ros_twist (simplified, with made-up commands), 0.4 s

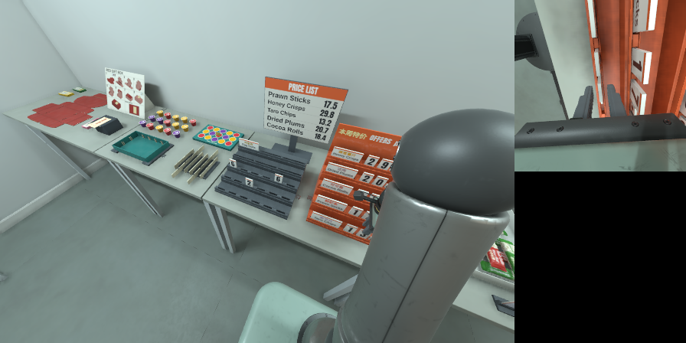R 421 -63 88, 0 0 -100, 100 0 0, 22. Base. Camera 5 183 684, 62 29 -73, 42 -91 0

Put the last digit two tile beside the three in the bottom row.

twist: {linear: {x: 0.013, y: 0.196, z: 0.072}, angular: {x: 0.00, y: 0.00, z: 0.00}}
gripper: {position: 0.022}
cmd_vel: {linear: {x: 0.000, y: 0.000}, angular: {z: 0.000}}
